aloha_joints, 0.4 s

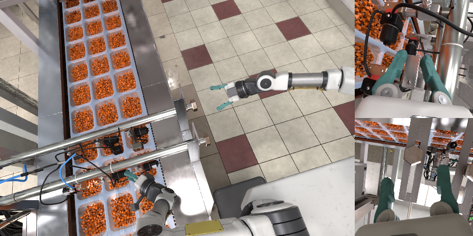R joints 30 98 76 90 -58 20 -72, 518 136 1154, 20 85 -49, -92 -1 -39, 72. L joints 85 75 21 111 -27 -66 -126, 338 566 1062, 68 67 -30, 38 2 92, 23. Torso joints 927. Camera 159 328 1888, 40 -2 -91, -27 -96 -10
[1.485, 1.309, 0.367, 1.929, -0.466, -1.156, -2.194, 0.31, 0.519, 1.709, 1.319, 1.572, -1.018, 0.352, -1.259, 1.00, 0.927]

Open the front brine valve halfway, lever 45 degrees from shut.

[1.525, 1.236, 0.400, 1.943, -0.468, -0.891, -1.995, 0.00, 0.518, 1.709, 1.320, 1.570, -1.018, 0.352, -1.259, 1.00, 0.927]
